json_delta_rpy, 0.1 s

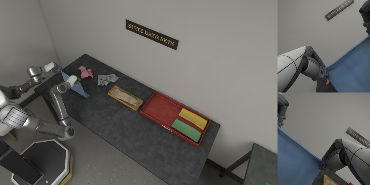R 616 -119 252, 54 8 -84, 83 12 54, 0, tips 17 40 135, 18 55 136, 7 48 68, -11 46 60. L 617 101 252, 54 -8 -84, -83 11 -55, 0, tips 17 -41 135, 17 -58 136, 7 -49 67, -11 -47 60. Base. Camera -22 -1105 1433, 55 32 -77, 56 -83 6

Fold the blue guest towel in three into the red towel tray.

{"right": {"position": {"x": 11.7, "y": 0.2, "z": 13.5}, "rotation": {"roll": -0.1, "pitch": 0.3, "yaw": 0.2}}, "left": {"position": {"x": 11.5, "y": 0.2, "z": 13.5}, "rotation": {"roll": 0.1, "pitch": 0.3, "yaw": 0.1}}}
